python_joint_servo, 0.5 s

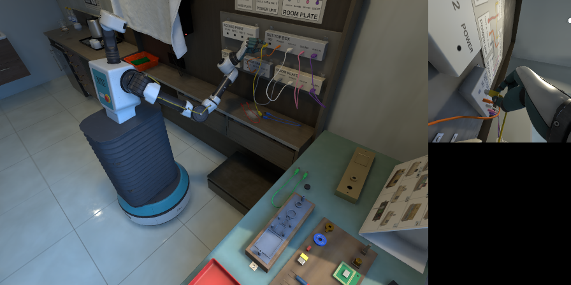R joints 46 36 84 -78 -47 81, 592 -553 1175, 52 -86 -1, -3 -3 100, 1, tips 16 35 124, 16 57 126, 7 45 62, -10 43 56, -22 42 51. Torso joints 203. Base. Camera -470 -1176 1643, 52 51 -68, 65 -76 -7
arm.servo_j([0.811, 0.634, 1.472, -1.361, -0.812, 1.419])
arm.gripper.move(0.001)
arm.move_thumb(0.016, 0.035, 0.124)
arm.move_index(0.016, 0.057, 0.126)
arm.move_middle(0.007, 0.045, 0.062)
arm.move_ring(-0.010, 0.043, 0.056)
arm.move_little(-0.022, 0.042, 0.051)
torso.move(0.203)
base.move(0.000, 0.000, 0.000)

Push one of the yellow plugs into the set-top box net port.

arm.servo_j([0.810, 0.632, 1.461, -1.369, -0.803, 1.436])
arm.gripper.move(0.000)
arm.move_thumb(0.016, 0.042, 0.122)
arm.move_index(0.017, 0.050, 0.123)
arm.move_middle(0.007, 0.045, 0.064)
arm.move_ring(-0.011, 0.043, 0.057)
arm.move_little(-0.021, 0.042, 0.052)
